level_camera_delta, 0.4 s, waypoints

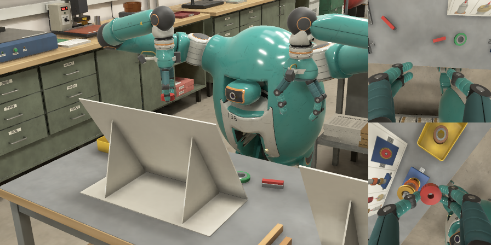R -72 438 1411, 0 100 0, 1 0 100, 32, tips 0 -24 144, 12 25 146, -12 25 146. L 282 431 1188, 0 100 0, -82 0 58, 68, tips 0 43 146, 12 -42 146, -12 -42 146. Base. Camera 637, -2 35 94, 100 5 0

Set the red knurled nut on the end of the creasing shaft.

R520504442500445500485t500530486i500474490m500475491 L500500500500500500501t500500500i500499500m500499500 B500500500
